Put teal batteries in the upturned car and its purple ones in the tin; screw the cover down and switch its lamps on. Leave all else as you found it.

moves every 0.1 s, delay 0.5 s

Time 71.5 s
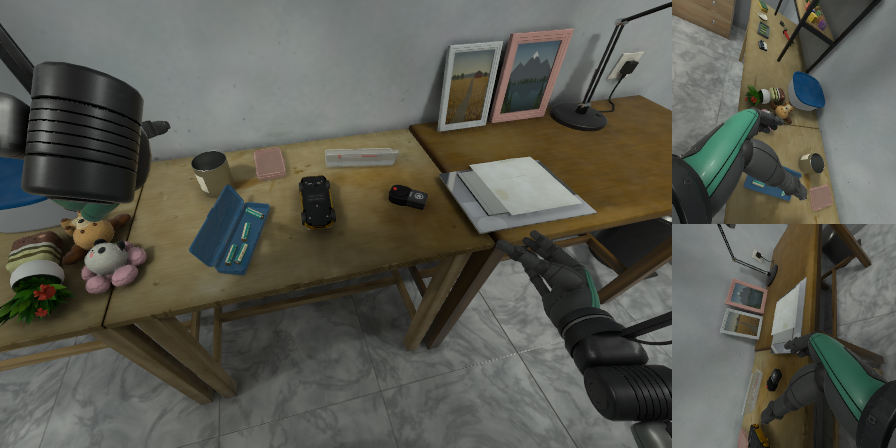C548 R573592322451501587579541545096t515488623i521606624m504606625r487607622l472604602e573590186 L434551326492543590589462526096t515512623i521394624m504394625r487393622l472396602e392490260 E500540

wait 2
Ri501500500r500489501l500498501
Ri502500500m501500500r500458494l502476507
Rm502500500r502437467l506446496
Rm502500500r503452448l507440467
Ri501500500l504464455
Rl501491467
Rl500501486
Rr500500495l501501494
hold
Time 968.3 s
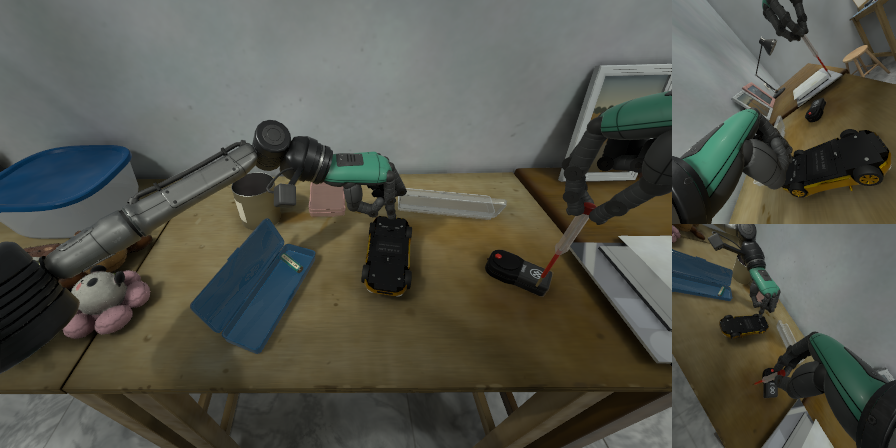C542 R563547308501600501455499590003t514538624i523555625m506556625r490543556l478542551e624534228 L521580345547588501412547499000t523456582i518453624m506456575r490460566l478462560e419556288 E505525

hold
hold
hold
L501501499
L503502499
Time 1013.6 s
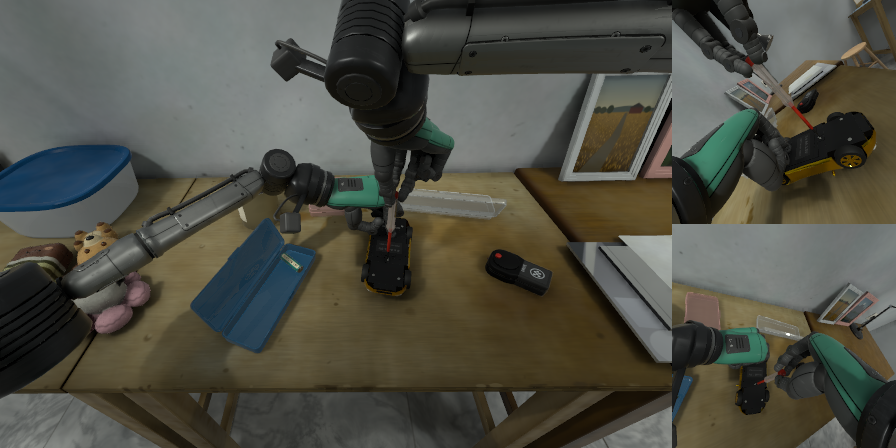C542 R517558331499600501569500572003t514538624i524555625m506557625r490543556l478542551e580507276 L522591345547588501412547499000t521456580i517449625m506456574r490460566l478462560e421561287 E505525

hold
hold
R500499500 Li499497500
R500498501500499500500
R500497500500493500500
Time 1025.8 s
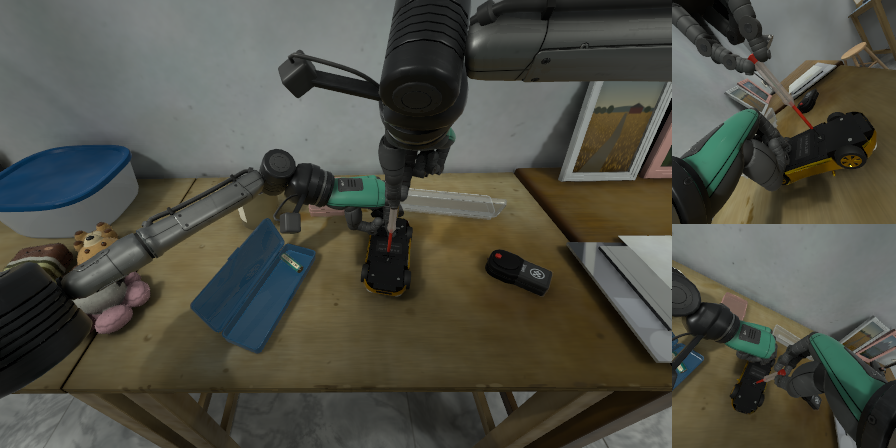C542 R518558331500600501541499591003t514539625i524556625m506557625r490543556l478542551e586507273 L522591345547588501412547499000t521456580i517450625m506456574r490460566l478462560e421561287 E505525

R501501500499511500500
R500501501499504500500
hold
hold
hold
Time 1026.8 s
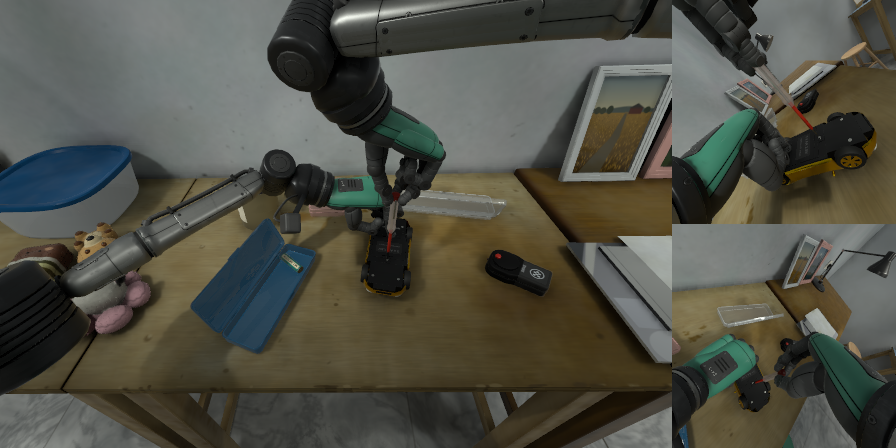C542 R517558331501600500593499536003t515539624i524556625m506557625r490543556l478542551e565501278 L522591345547588501412547499000t521456580i517450625m506456574r490460566l478462560e420560287 E505525

R501500500500468500500
R502500499500459501500
R502500499500451501500e546503483
R502500499500445501500
R502500499500441501500e550515478
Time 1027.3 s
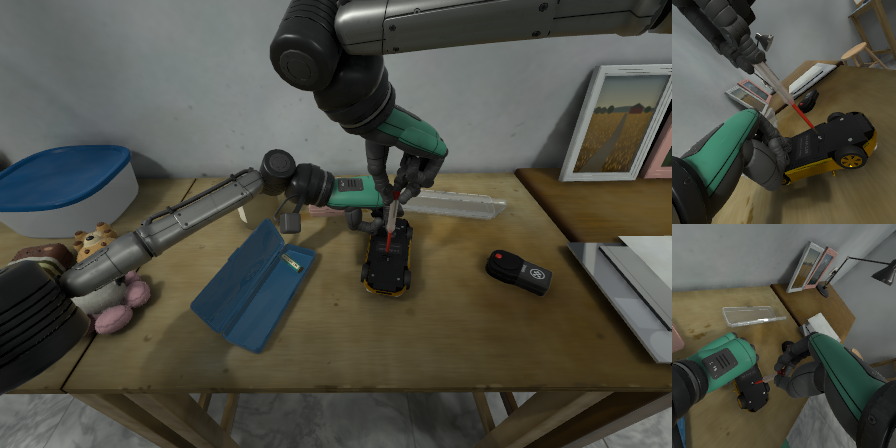C542 R517557331501600500590499544003t515539624i524556625m506557625r490543556l478542551e567500277 L522591344547588501412547499000t521456580i517450625m506456574r490460566l478462560e420560287 E505525

R502500499500440501500
R503499500500441501500
R503500500500444501500e530527486
R502500501500447502500
R501500502500448502500 Li499496500
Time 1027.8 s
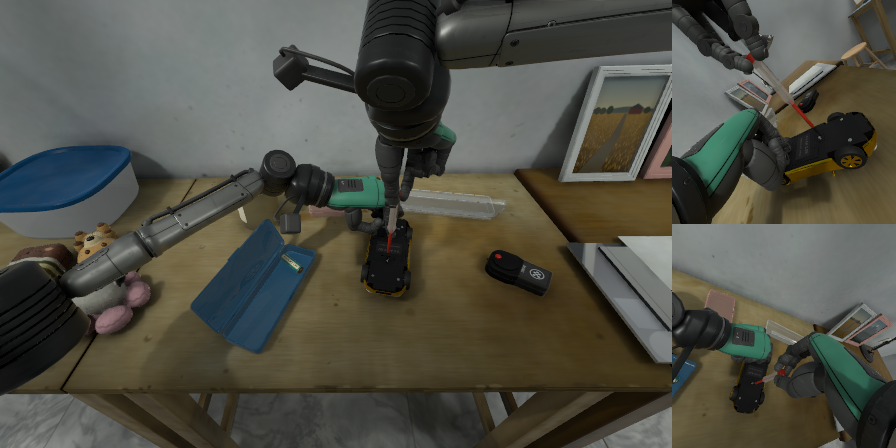C542 R518558331501600500536500593003t515539624i524556625m506557625r490543556l478542551e586501270 L522591345547588501412547499000t521456580i517450625m506456574r490460566l478462560e420560287 E505525

R501499503500449502500e500535511
R502500503500449502500e491538518
R501501502500448502500
R501500502500449501500
R500500501500454501500t501511496
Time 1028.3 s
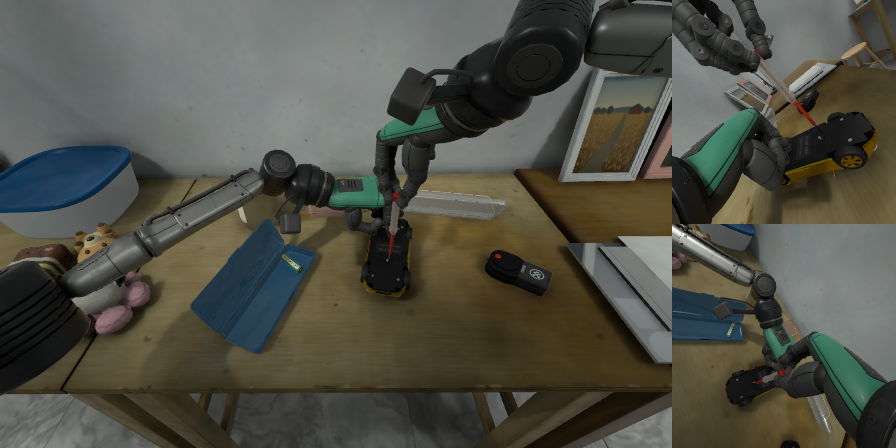C542 R519558330501600500442501581003t515539624i524556625m506556625r490543556l478542551e603512262 L522591345547588501412547499000t521456580i517450625m506456574r490460566l478462560e420560287 E505525

R499500500499462501500
R499500500499472500500
R500500500500480500500
R500500501500489500500
hold
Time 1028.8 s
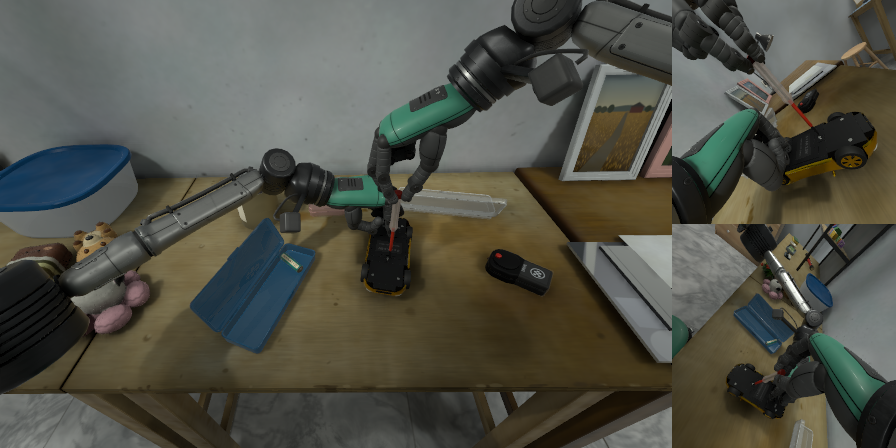C542 R520557331499600501400499506003t515539624i524556625m506556625r490543556l478542551e597526270 L522591344547588501412547499000t521456580i517450625m506456574r490460566l478462560e420560287 E505525

R500500500
hold
hold
hold
R499500500
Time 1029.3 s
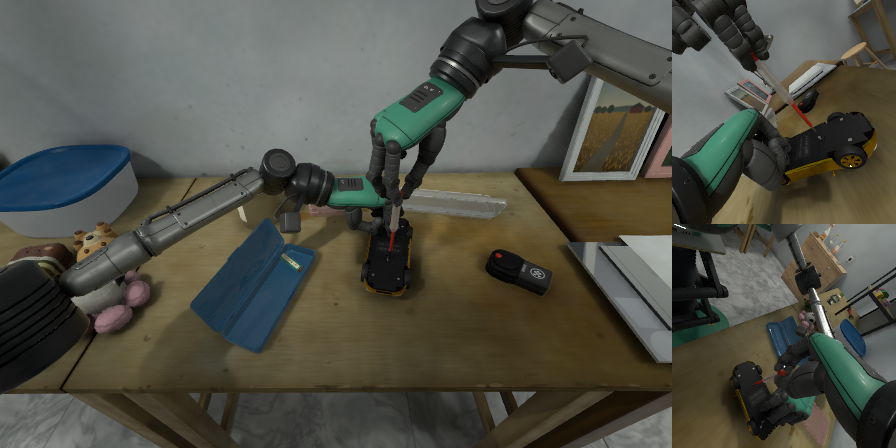C542 R520558331497600500408497461003t515539624i524556625m506556625r490543556l478542551e587529278 L522591344547588501412547499000t521456580i517450625m506456574r490460566l478462560e420560287 E505525

R499500501e499496500
hold
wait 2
R500500500
hold
hold
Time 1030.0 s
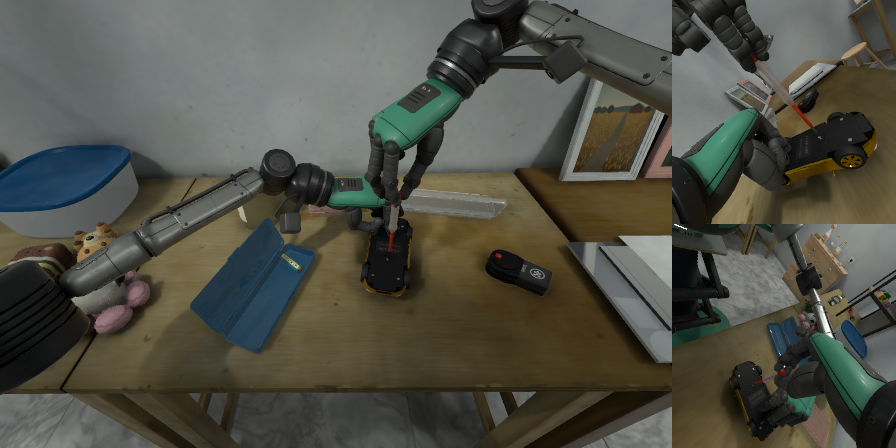C542 R519558332497600499408497461003t515539624i524556625m506556625r490543556l478542551e586528278 L522591345547588501412547499000t521456580i517450625m506456574r490460566l478462560e420560287 E505525

hold
R499500500
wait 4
R500501500
hold
R500501500
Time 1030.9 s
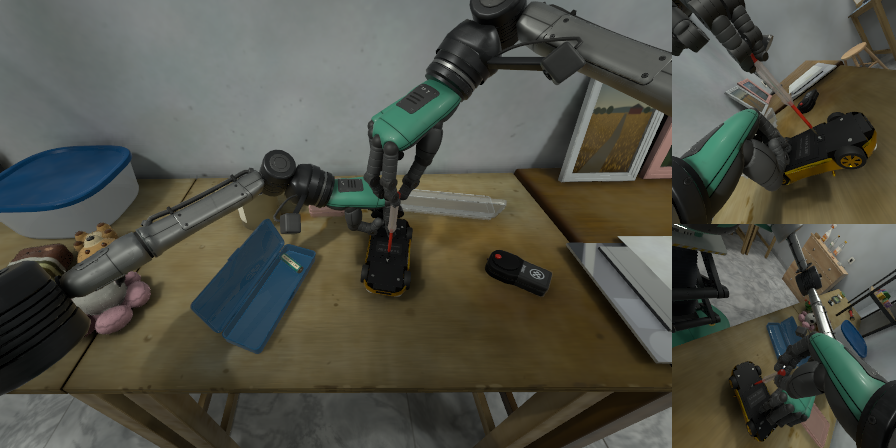C542 R519558332497600499408497461003t515539624i524556625m506556625r490543556l478542551e586528278 L522591345547588501412547499000t521456580i517450625m506456574r490460566l478462560e420560287 E505525

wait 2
R497501500500500497500
R494501500500499495500
R493501500500496495500
R495501500500493497500
hold
R501501500500500500500
R510501501500502506500t500510497 Li500497500
R517501501500501512500
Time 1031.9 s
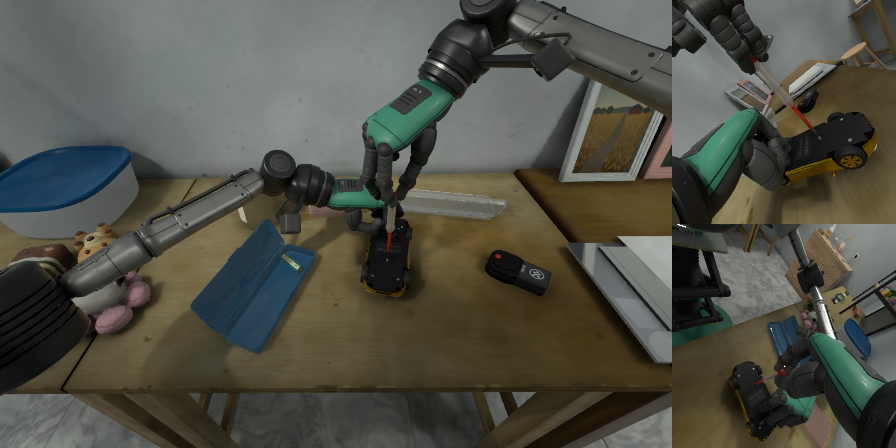C542 R518558332502600499408501460003t515539624i524556625m506556625r490543556l478542551e585527279 L522591345547588501412547499000t521456580i517450625m506456574r490460566l478462560e420560287 E505525

R515501501500500510500
hold
R500501500499505501500 Li499497500
R499501500499511501500
R500501500499509500500
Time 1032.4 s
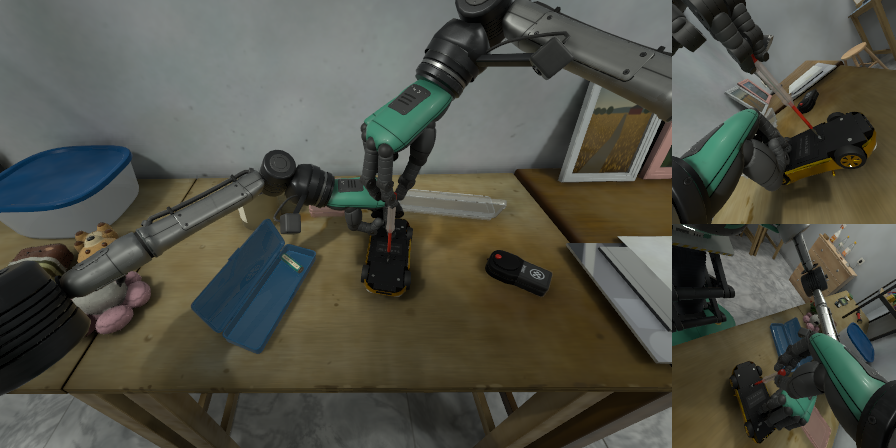C542 R519558332498600500410498456003t514538624i524556625m506556625r490543556l478542551e584527279 L522591345547588501412547499000t521456580i517449625m506456574r490460566l478462560e420560287 E505525

R500501500500503499500
R491501500500500493500
R484501500501500488500e483485509
R485501500501500490500
Li499496500
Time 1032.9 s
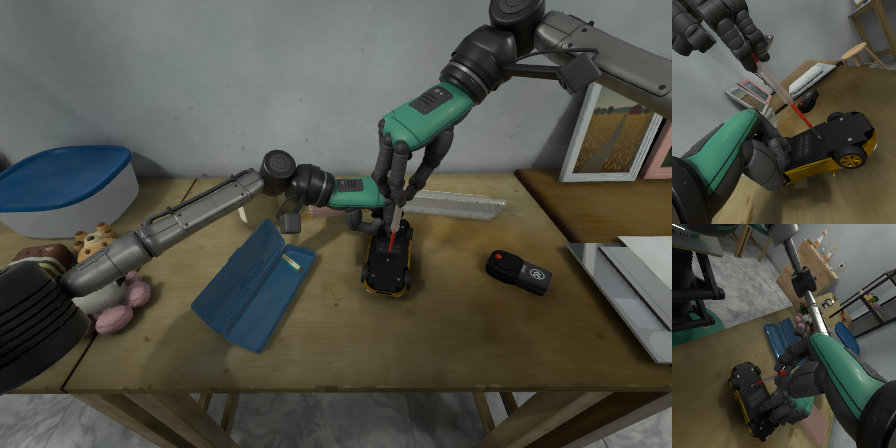C542 R521558332491600500407492465003t514538624i524556625m506556625r490543556l478542551e589530276 L522591345547588501412547499000t521456580i517450625m506456574r490460566l478462560e420560287 E505525

R500501500500498499500
R502501500499495500500
R505501501499495503500
R508501501500498506500
R508501501500500505500
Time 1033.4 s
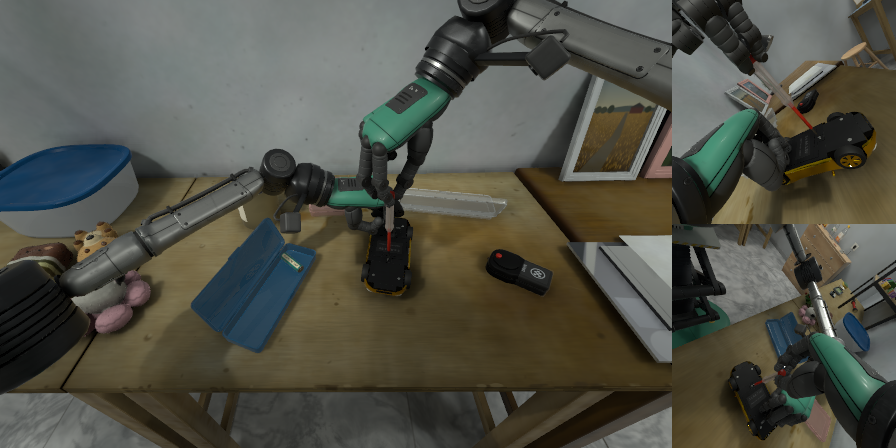C542 R517558331503600500406503465003t514538624i524556625m506556625r490543556l478542551e586526278 L522591344547588501412547499000t521456580i517449625m506456574r490460566l478462560e421560287 E505525

hold
hold
hold
R497501500500500498500
R495501500500499496500t502511496
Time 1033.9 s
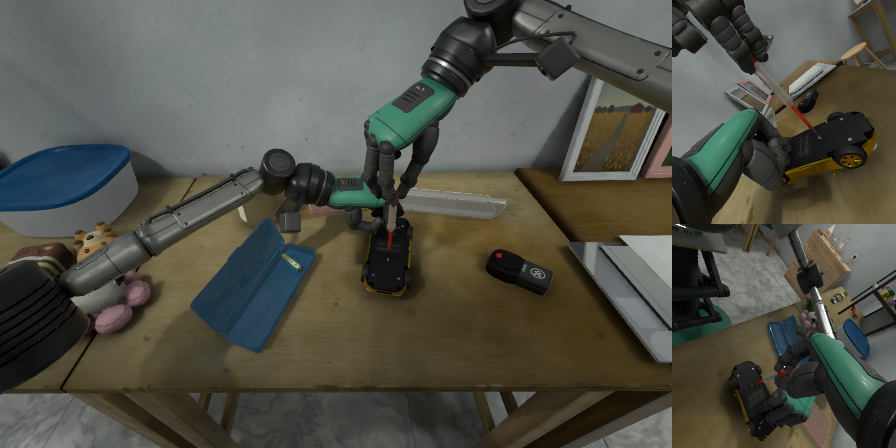C542 R519558331499600500408499461003t514538624i524556625m506556625r490543556l478542551e585527278 L522591344547588501412547499000t521456580i517449625m506456574r490460566l478462560e420560287 E505525

R493501500500496495500
R495501500500493496500
R498501500500496498500
R501501500500501501500
R510501501500503507500
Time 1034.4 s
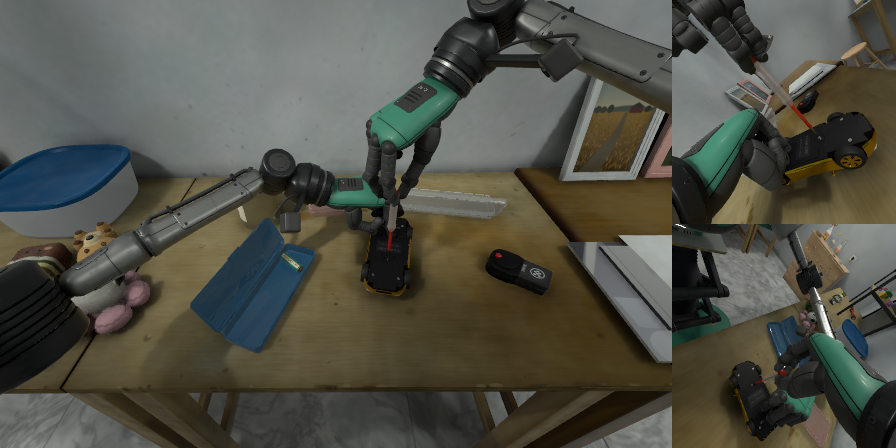C542 R518558332499600500408499461003t514538624i524556625m506556625r490543556l478542551e586528278 L522591344547588501412547499000t521456580i517450625m506456574r490460566l478462560e420560287 E505525

R517501501500502512500
R515501501499499510500
hold
R500501500499504501500
R499501500500511500500e512498493
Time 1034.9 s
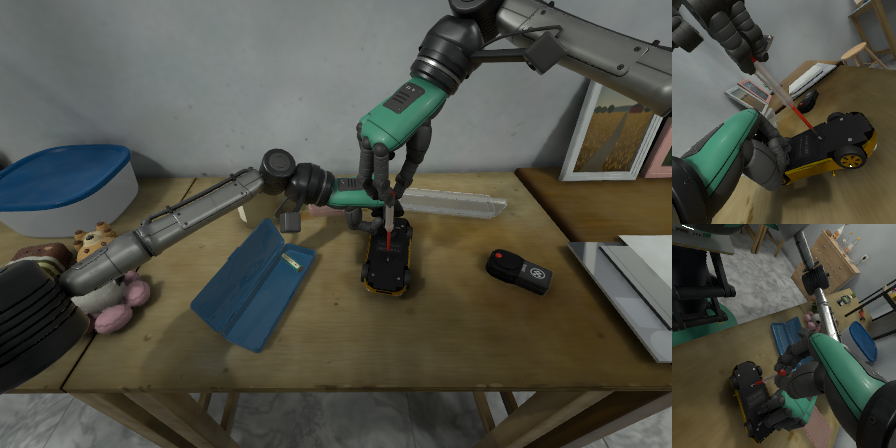C542 R517558331502600500410502457003t515539624i524556625m506556625r490543556l478542551e582527280 L522591344547588501412547499000t521456580i517449625m506456574r490460566l478462560e420560287 E505525

R501501500500508500500
R500501500500501499500
R491501500500499493500
R483500500501500488500
R486501499501501490500
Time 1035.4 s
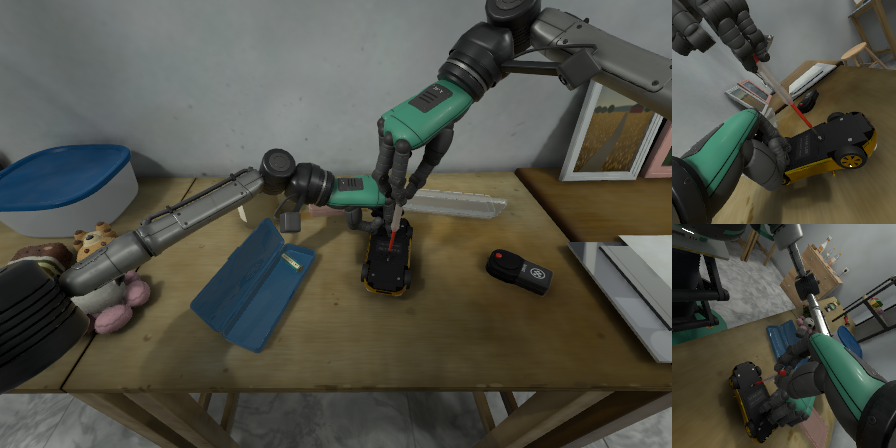C542 R521558332491600499409492460003t515539624i524556625m506556625r490543556l478542551e588530277 L522591344547588501412547499000t521456580i517449625m506456574r490460566l478462560e420560287 E505525

R494501500500501495500
R500501500500499499500
R501501500500496501500
R505501501500496504500
R508501501499498506500
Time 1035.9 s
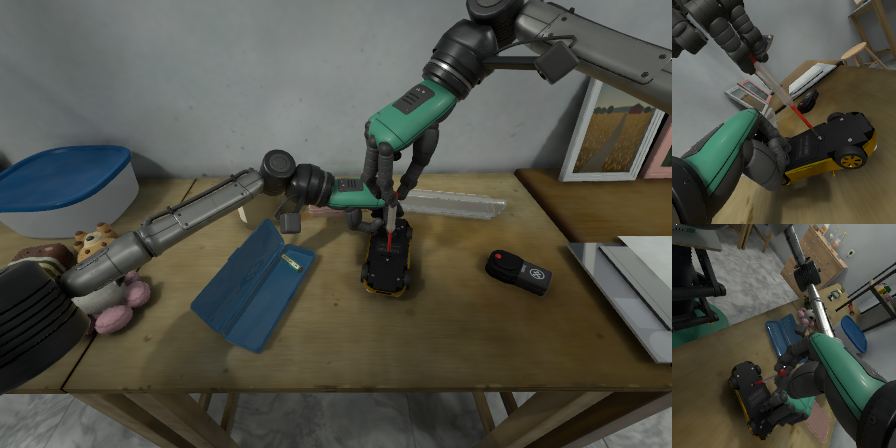C542 R517558332502600500407502464003t515538624i524556625m506556625r490543556l478542551e586528278 L522591345547588501412547499000t521456580i517450625m506456574r490460566l478462560e420560287 E505525

R508500501
R504500500500500502500 Li500497500
hold
hold
Li499497500
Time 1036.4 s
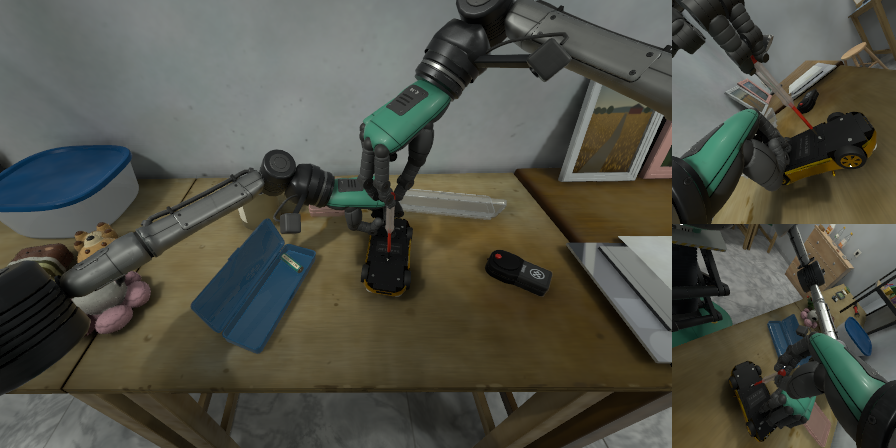C542 R518558332501600500408501461003t515539624i524556625m506556625r490543556l478542551e585527279 L522591345547588501412547499000t521456580i517449625m506456574r490460566l478462560e420560287 E505525

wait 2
R499501500500503500500
R499501500500508500500
R500501500500516500500
R500501499500524500500e523497486
R500501499500533500500
R500501499500540500500
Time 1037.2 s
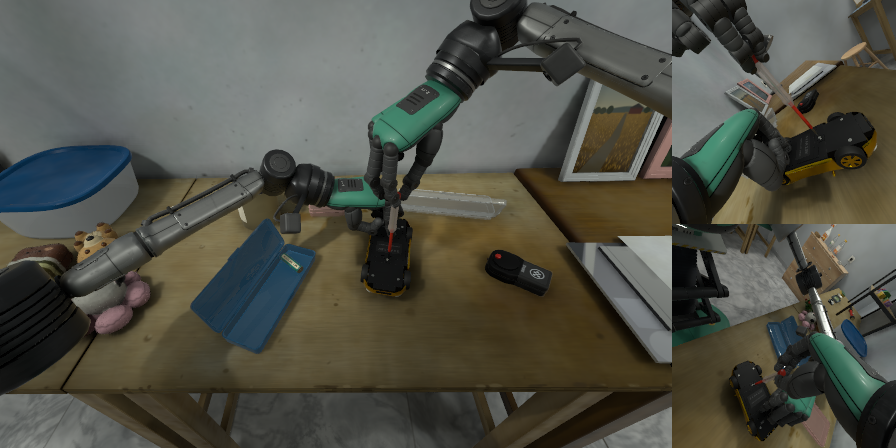C542 R519558332498600500408498461003t515538624i524556625m506556625r490543556l478542551e586528278 L522591345547588501412547499000t521456580i517450625m506456574r490460566l478462560e420560287 E505525

R499501499500546501500
R499501499501550501500e525484477
R499501498501552500500
R498501498500552500500
R498501499500552500500
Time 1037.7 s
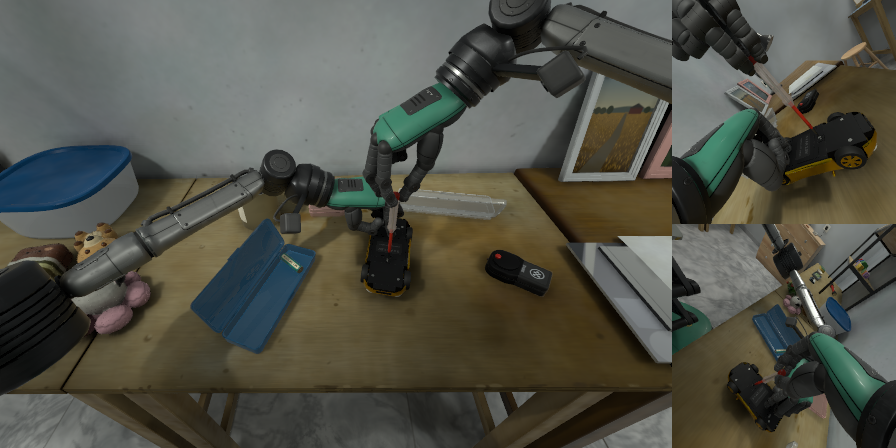C542 R519558332498600500400498493003t515539624i524556625m506556625r490543556l478542551e594527273 L522591345547588501412547499000t521456580i517450625m506456574r490460566l478462560e420560287 E505525

R498501500500553500500
R498501500501554500500e478476512
R498501501501555499500
R499501501500555499500
R498501501500555499500e454485524
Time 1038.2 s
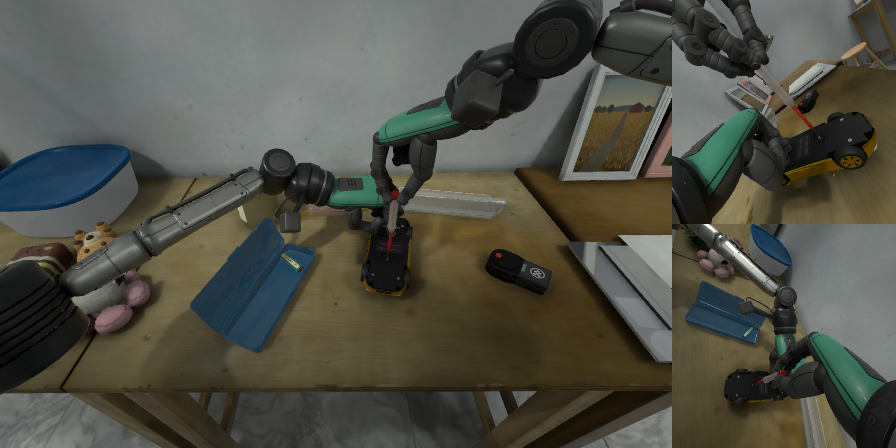C542 R518558331499600502429498570003t515539624i524556625m506556625r490543556l478542551e604520264 L522591344547588501412547499000t521456580i517450625m506456574r490460566l478462560e420560287 E505525

R499501501500553499500
R499501501500550498500e450487518
R499501501499545499500e453480510
R499501501499539499500e457474502
R500500501499531499500e463479500
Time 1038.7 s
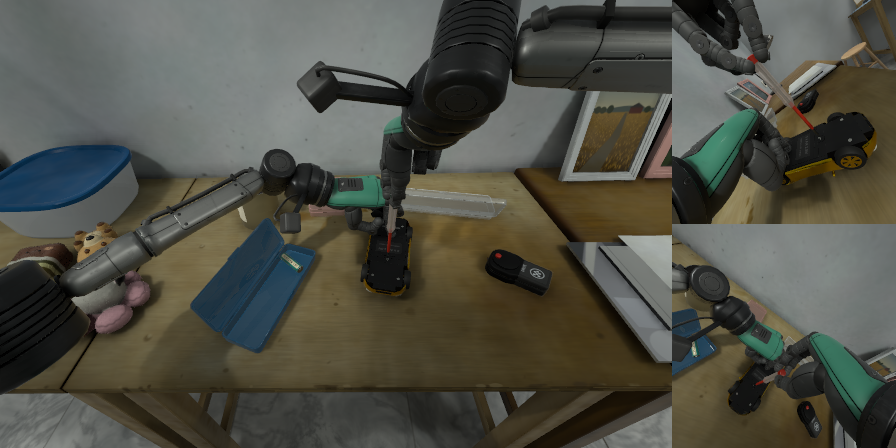C542 R518558331500600502514498599003t515538624i524556625m506556625r490543556l478542551e593510270 L522591344547588501412547499000t521456580i517450625m506456574r490460566l478462560e420560287 E505525

R500501500499523499500t501510497m500495497
R500500500500515500500
R500501500500507500500
hold
hold
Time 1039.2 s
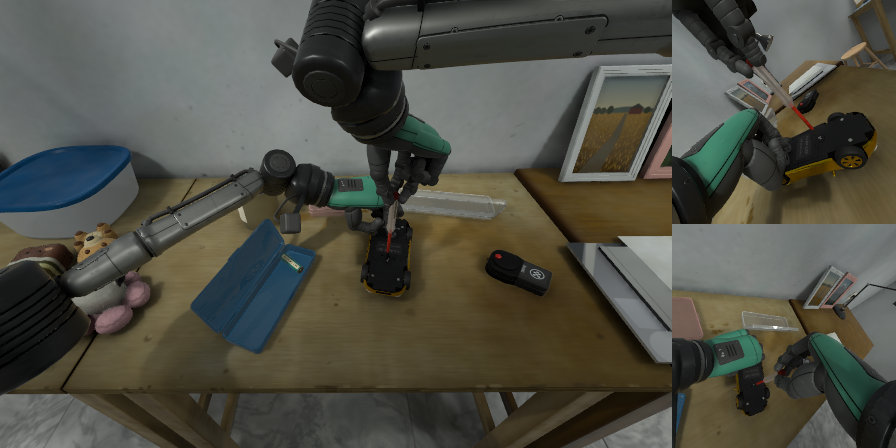C542 R517558332502600501582498557003t515538624i524556625m506556625r490543556l478542551e571501277 L522591345547588501412547499000t521456580i517450625m506456574r490460566l478462560e420560287 E505525

R500499501 Li499496500
R500497501500499500500
R500497500500493500500
R500497499500486500500
R501498499500477500500e519493492
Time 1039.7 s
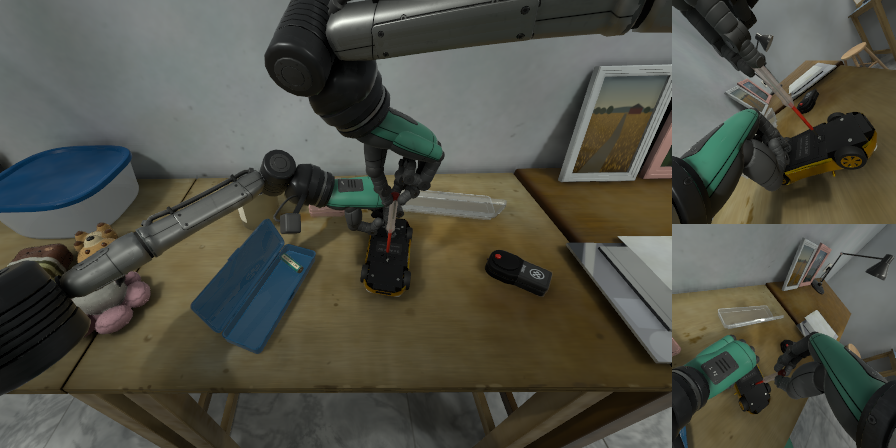C542 R517558331503600501593497537003t514538624i524555625m506556624r490543556l478542551e564500277 L522591345547588501412547499000t521456580i517450625m506456574r490460566l478462560e420560287 E505525

R501499500500469500500
R501500499499459500500
R500500499499451500500e545502484
R501500499500445501500
R501500498500441501500e554514477
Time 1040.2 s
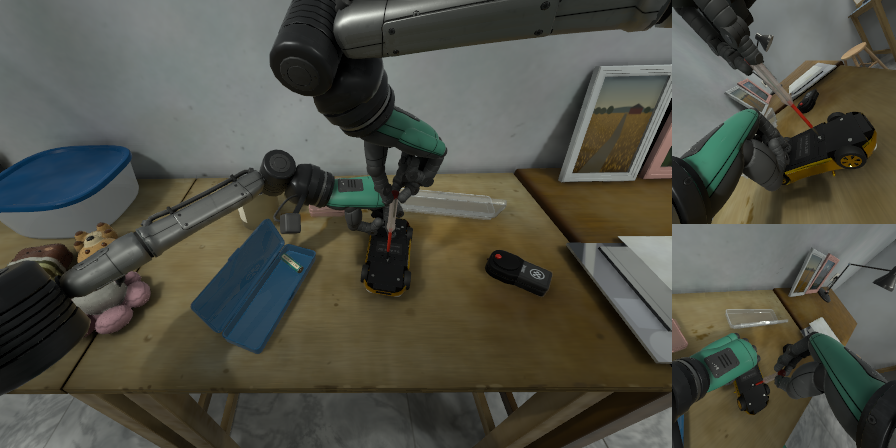C542 R517558331503600501587497548003t514538624i524555625m506556624r490543556l478542551e566499277 L522591345547588501412547499000t521456580i517449625m506456574r490460566l478462560e420560287 E505525

R502501498500440501500
R502500499500441501500
R502500500500445501500e532526485
R502499501500448501500
R502500502500450501500t502511496m500495498 Li500497500
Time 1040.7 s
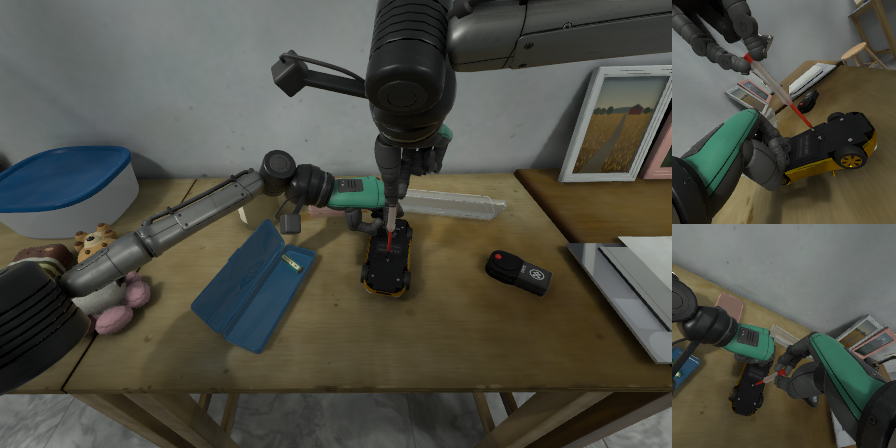C542 R518558331502600502526498596003t514538624i524555625m506556624r490543556l478542551e585499270 L522591345547588501412547499000t521456580i517449625m506456574r490460566l478462560e420560287 E505525

R502499502500451501500e503538510
R502500502499451501500e493541518
R502501501499450501500
R501502502499449501500 Li499497500
R500500502499453501500
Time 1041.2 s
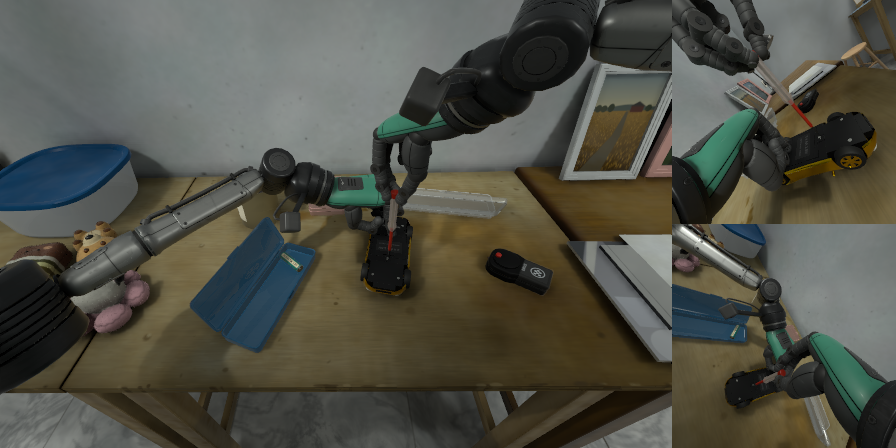C542 R518557330501600502435499576003t514538624i524555625m506556625r490543556l478542551e603510262 L522591344547588501412547499000t521456580i517449625m506456574r490460566l478462560e420560287 E505525

R500500501499460500500e469504521
R500500501499470500500
R500500501500478500500
R500501500500487500500
hold
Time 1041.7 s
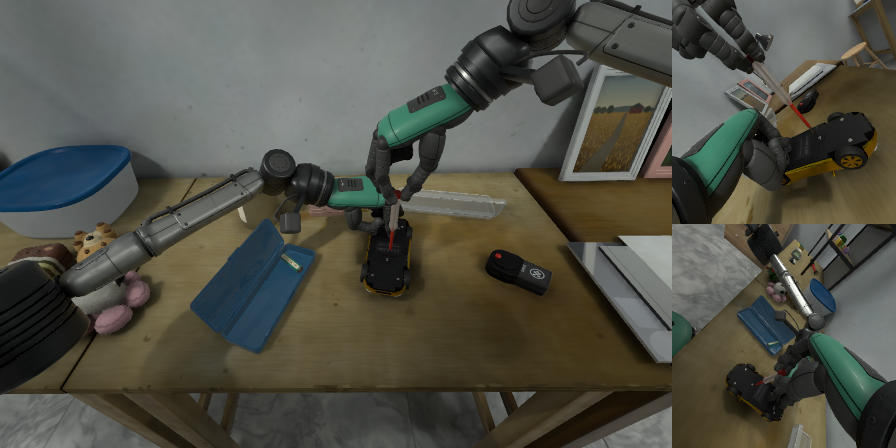C542 R519558331498600501400498500003t515538624i524555625m506557625r490543556l478542551e598526270 L522591344547588501412547499000t521456580i517450625m506456574r490460566l478462560e420560287 E505525

hold
hold
R500500500500499499500
R500500499500498499500
R500500499500497500500
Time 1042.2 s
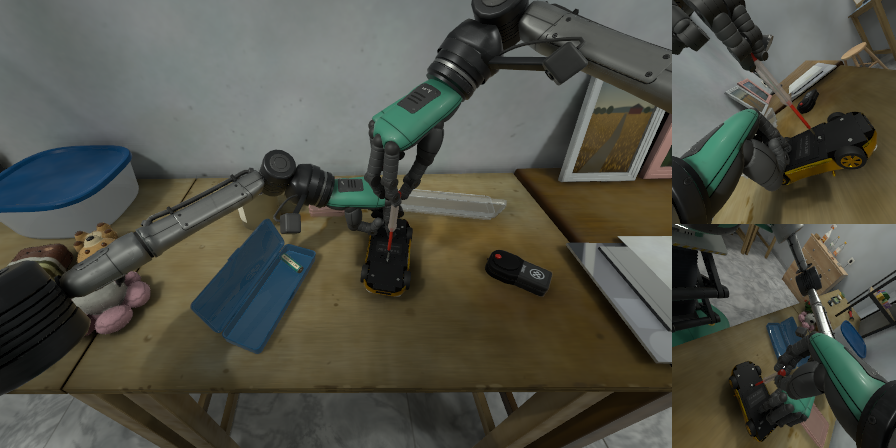C542 R519558332497600500408497460003t515538624i524555625m506557625r490543556l478542551e587527278 L522591345547588501412547499000t521456580i517450625m506456574r490460566l478462560e420560287 E505525

R500499499
R500500499500499500500
hold
R500500500
hold
Li499496500
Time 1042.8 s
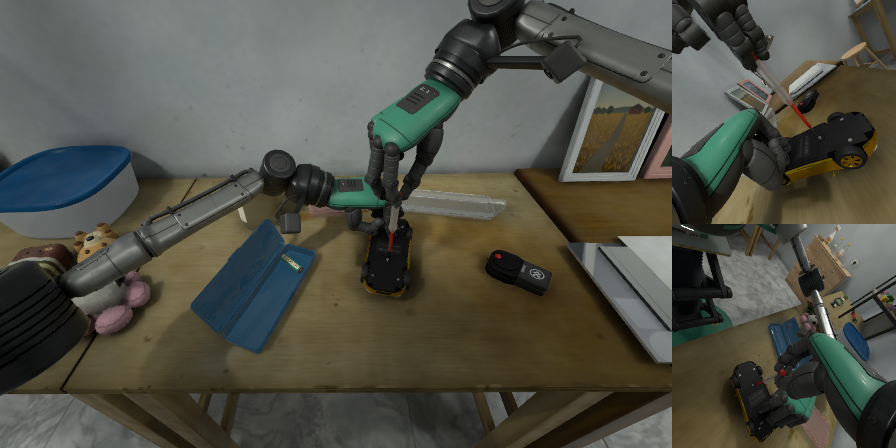C542 R519558331498600500409498458003t515538624i524555625m506557625r490543556l478542551e586527278 L522591345547588501412547499000t521456580i517450625m506456574r490460566l478462560e420560287 E505525

hold
hold
R499500500
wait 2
R500501500
hold
R500502500
hold
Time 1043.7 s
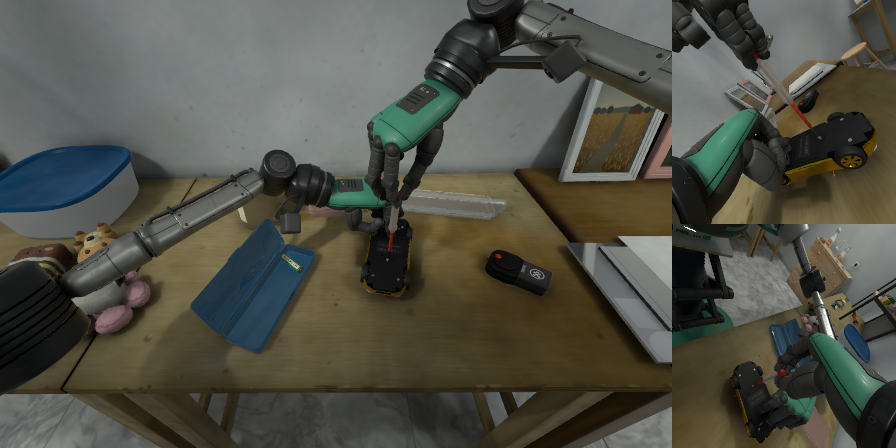C542 R519558331498600500410498457003t515538624i524555625m506557625r490543556l478542551e586527278 L522591345547588501412547499000t521456580i517449625m506456574r490460566l478462560e420560287 E505525

hold
R497501500500500498500
R495501499500500496500
R494501499500504495500
R495501500501507496500t503511497 Li499497500
R498501500
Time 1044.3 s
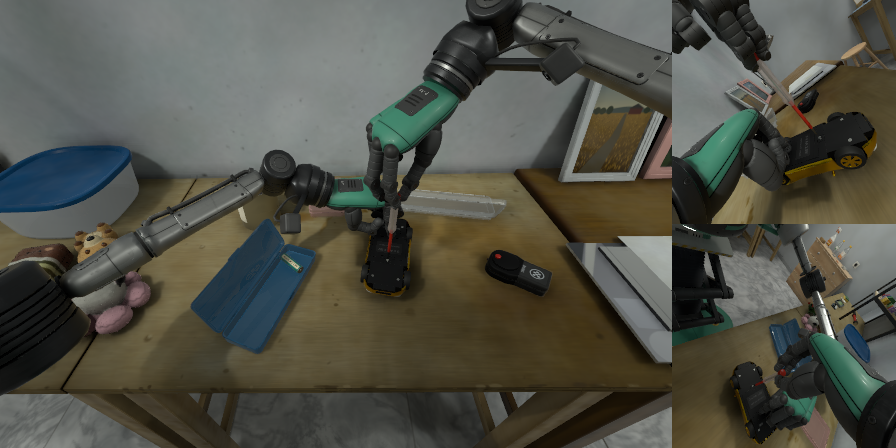C542 R519558331498600500410498457003t515538624i524555625m506557625r490543556l478542551e586528278 L522591345547588501412547499000t521456580i517449625m506456574r490460566l478462560e420560287 E505525

R502501500500500501500
R510501501499498507500e509504496
R516502502499499512500e517508492
R514502502499501510500
hold
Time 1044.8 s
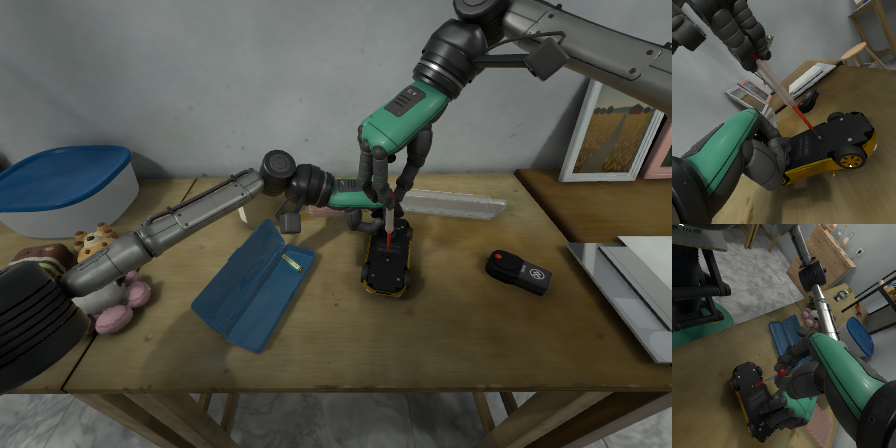C542 R517558331504600500408504462003t515538624i524555625m506556625r490543556l478542551e585526279 L522591345547588501412547499000t521456580i517449625m506456574r490460566l478462560e420560287 E505525

R501501501500494501500
R500501501500488500500
hold
R498501500500497499500
R491501499501500493500
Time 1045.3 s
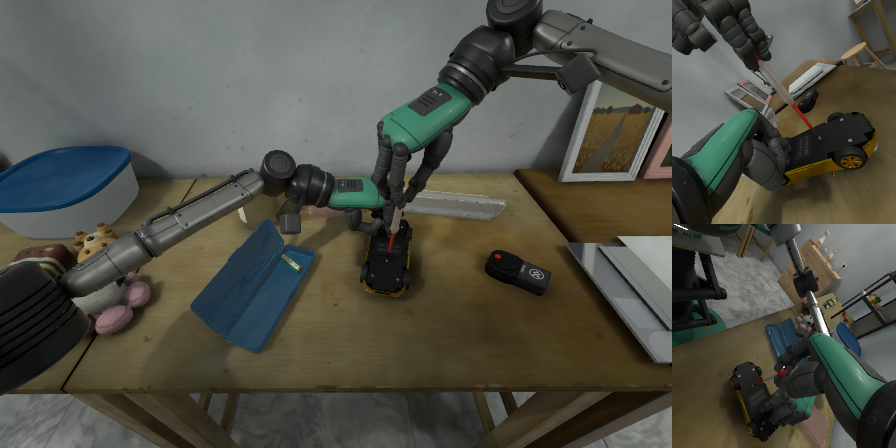C542 R521559331492600499408492462003t515538624i524556625m506556625r490543556l478542551e589529276 L522591345547588501412547499000t521456580i517450625m506456574r490460566l478462560e420560287 E505525

R484501498501500488500
R486501499501500490500
R494501500500500495500
R500501501500502499500
R502501500500505501500t501511497m500496499
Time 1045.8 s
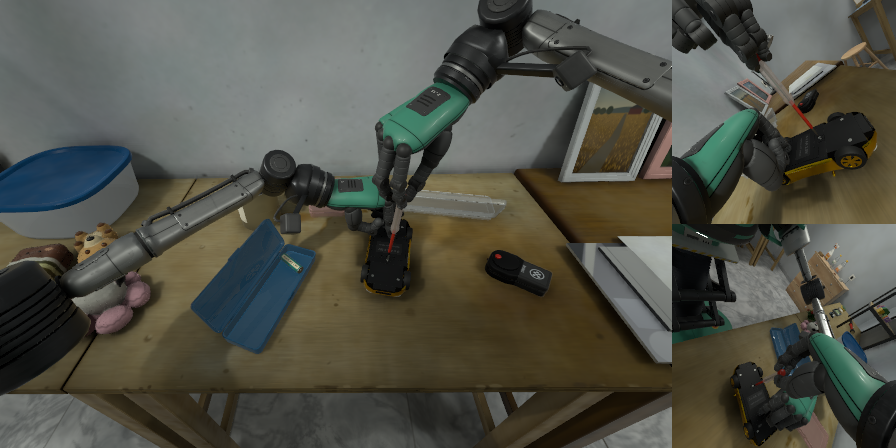C542 R521559331493600499412493452003t515538624i524556625m506556625r490543556l478542551e586529278 L522591345547588501412547499000t521456580i517450625m506456574r490460566l478462560e420560287 E505525

R505501500500505504500 Li500497500
R509501501500502506500
R508501501500500505500
R504501501
Li499497500
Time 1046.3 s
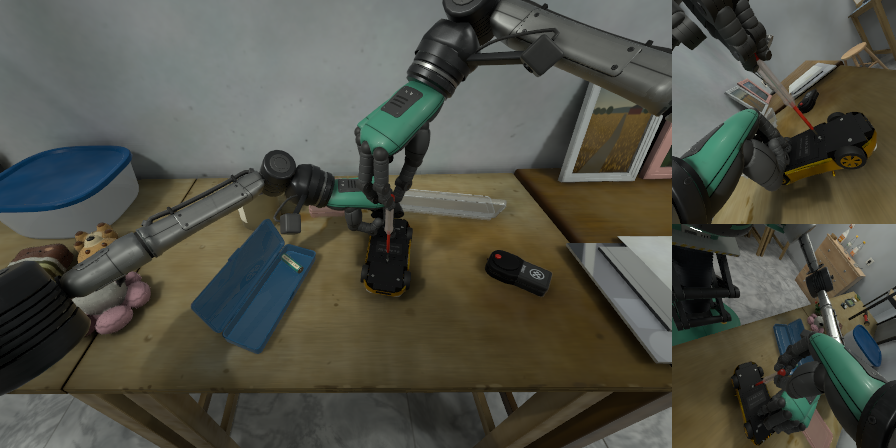C542 R517559331504600500412503454003t515538624i524556625m506556625r490543556l478542551e581526280 L522591345547588501412547499000t521456580i517450625m506456574r490460566l478462560e420560287 E505525

Li499497500
hold
hold
hold
hold
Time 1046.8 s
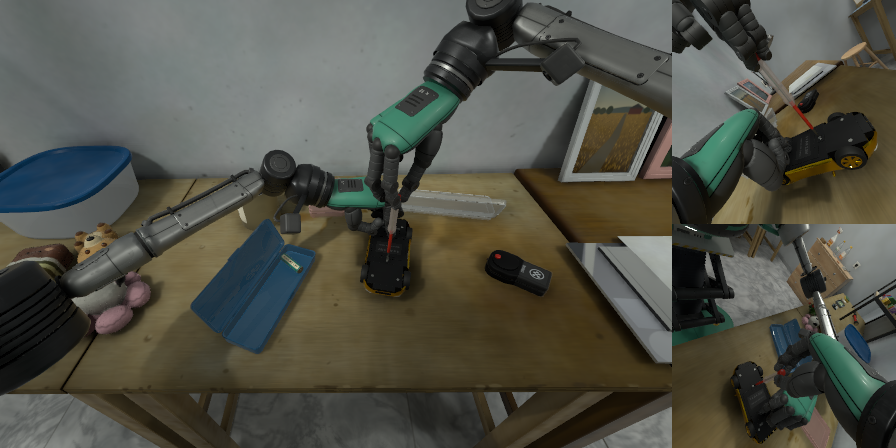C542 R519558331498600500410498456003t515539625i524556625m507557625r490543556l478542551e586528278 L522591345547588501412547499000t521456580i517450625m506456574r490460566l478462560e420560287 E505525

R500501500500506500500
R500501500500513500500e513498493
R500501500499522500500
R500501499499529500500
R499501499500537501500
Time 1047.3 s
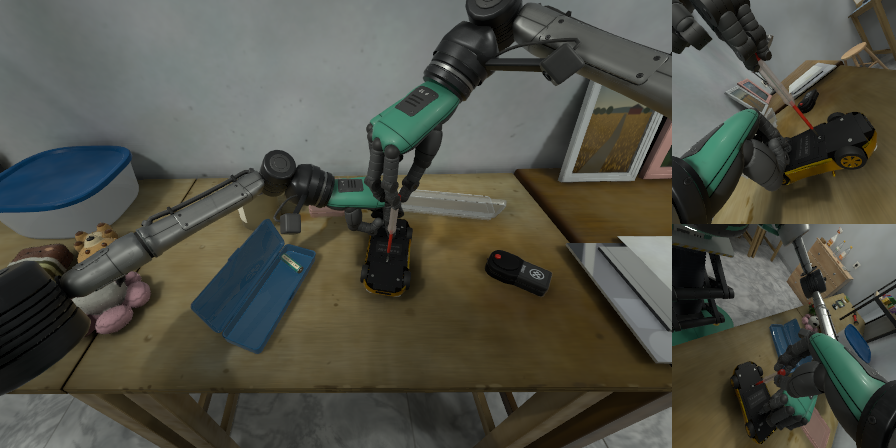C542 R519558331498600500410498456003t515539625i524556625m507557625r490543556l478542551e586528278 L522591345547588501412547499000t521456580i517450625m506456574r490460566l478462560e420560287 E505525

R499501500500544501500e532491476
R499501500500550501500
R499501500500553500500
R499501499500553501500
R499501499500553501500
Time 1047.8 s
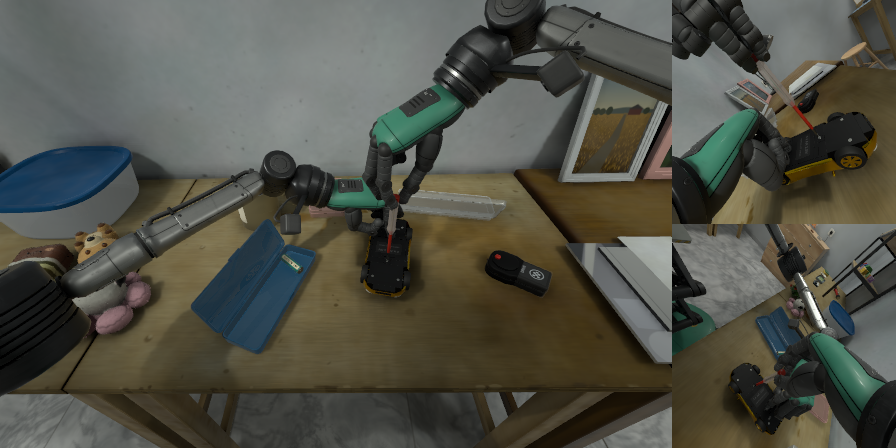C542 R519559331499600500401498488003t515539625i524556625m507557625r490543556l478542551e592527275 L522591345547588501412547499000t521456580i517450625m506456574r490460566l478462560e420561287 E505525

R499501500500554501500e494474498
R498501501500555500500
R499501501500555500500m499495497 Li499496500
R499501501501555500500
R500501501501556500500e459482522
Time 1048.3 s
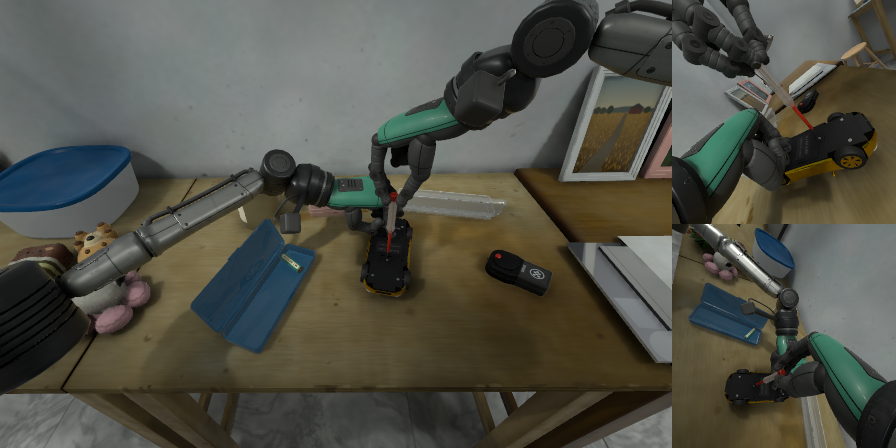C542 R518558331498600501427498568003t515539625i524556625m507557625r490543556l478542551e604520264 L522591345547588501412547499000t521456580i517450625m506456574r490460566l478462560e420560287 E505525

R500501502500556499500
R500501501500553499500e453487520
R499501501500549499500
R499501500500542499500e458487510
R500501500500536500500e462481503
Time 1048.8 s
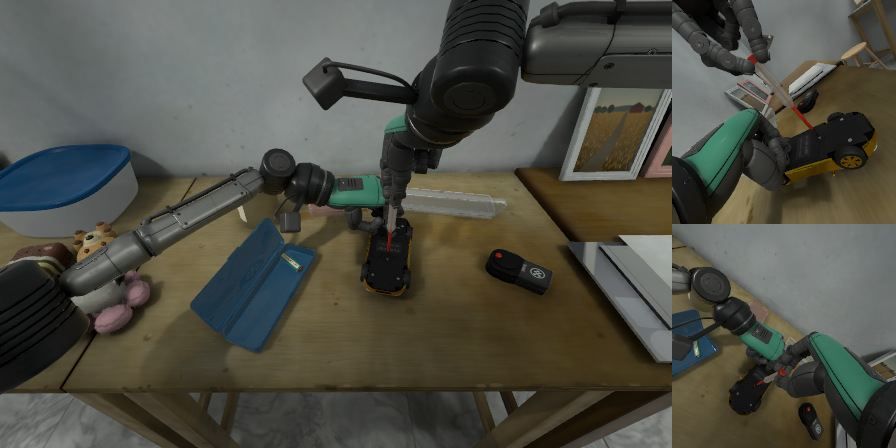C542 R518558331498600503512498599003t515539625i524556625m506557625r490543556l478542551e596509267 L522591344547588501412547499000t521456580i517450625m506456574r490460566l478462560e420560287 E505525

R501501500500528500500
R500501500500520500500e480495502
R500501500499511499500
hold
hold
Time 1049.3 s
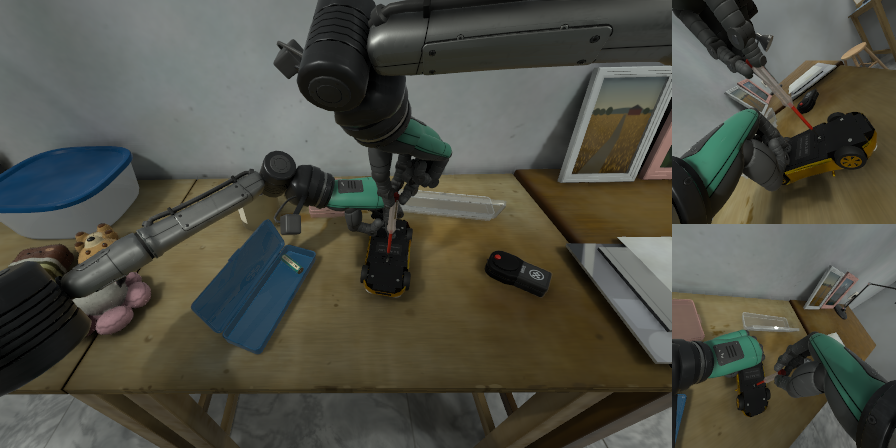C542 R518559332501600503582497558003t515539625i524556625m506557625r490543556l478542551e574504277 L522591345547588501412547499000t521456580i517449625m506456574r490460566l478462560e420560287 E505525

R500499500
R500498500500498500500 Li499497500
R500497500500493500500
R500497500500486500500e509490493
R501498500500477501500e516485488
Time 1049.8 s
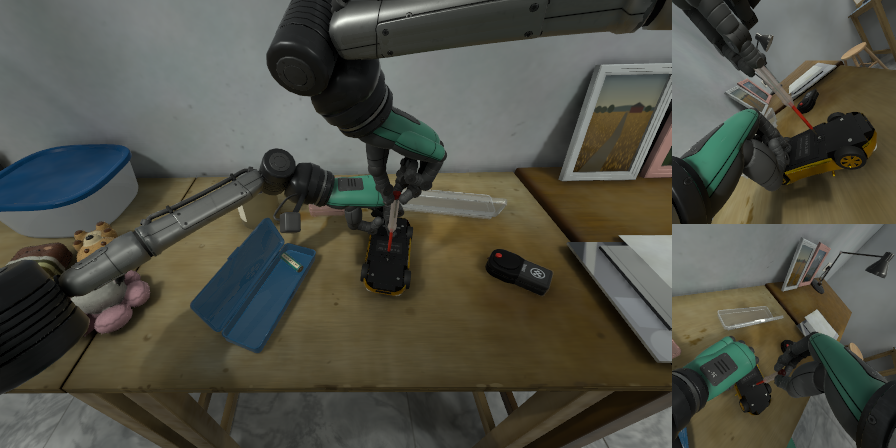C542 R518558331502600503593497536003t515539625i524556625m506557625r490543556l478542551e565499277 L522591344547588501412547499000t521456580i517449625m506456574r490460566l478462560e420560287 E505525

R501499500500468501500
R501501499500459500500
R501500499501451500500
R501500499501445500500
R501500499500441501500t502511496m500496499
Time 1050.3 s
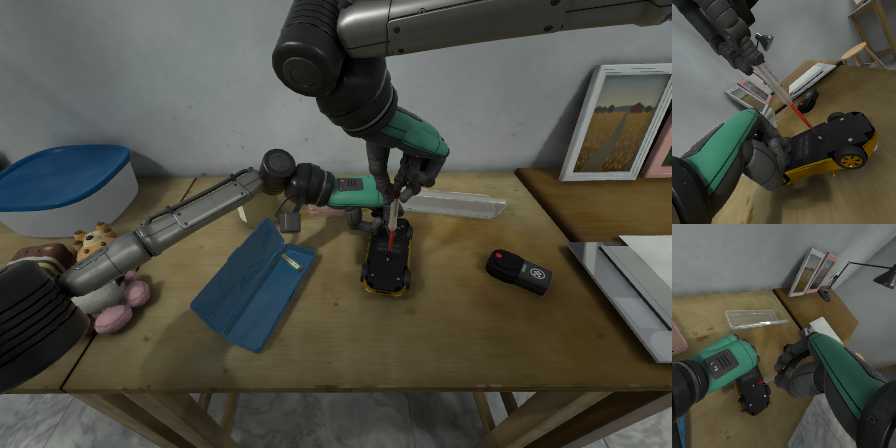C542 R518557331502600503588497548003t515539625i524556625m506557625r490543556l478542551e567498276 L522591344547588501412547499000t521456580i517450625m506456574r490460566l478462560e420560287 E505525

R502500499500440500500e550524478 Li500498500
R502500499501441501500
R502499500501445501500
R502500501501448501500e518526494 Li499497500
R502499502501450500500
